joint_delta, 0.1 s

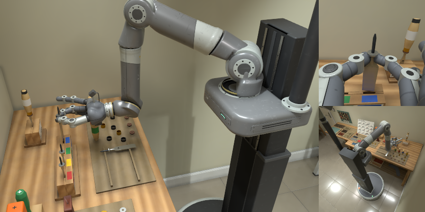R joints 30 61 0 116 7 -102 122, 694 -231 1042, 99 -10 -6, -10 -100 1, 2, tips 0 -13 174, 30 96 176, 0 12 176, -30 95 176. Torso joints 915. Base. Camera 631 819 1721, -26 -80 -54, -95 31 1

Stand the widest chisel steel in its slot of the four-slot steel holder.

R499502496497495501498498t500533480i500500500m500452466r500500500 B500500500
